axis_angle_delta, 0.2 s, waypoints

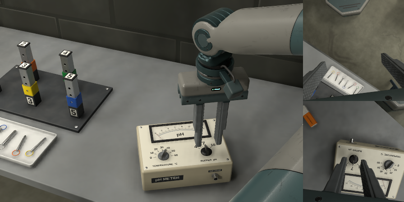R 483 -542 114, 0 0 -100, 27 96 0, 32. L 522 -9 368, 0 0 -100, 0 100 0, 128. Camera -50 -209 726, 72 -28 -63, -38 -92 -3

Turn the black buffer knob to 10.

right position: 0.1 -0.1 -1.4; rotation: -0.32 0.11 -0.94 1.0; gripper: 2.5
left position: 0.0 0.0 0.0; rotation: -0.65 -0.76 0.04 0.1
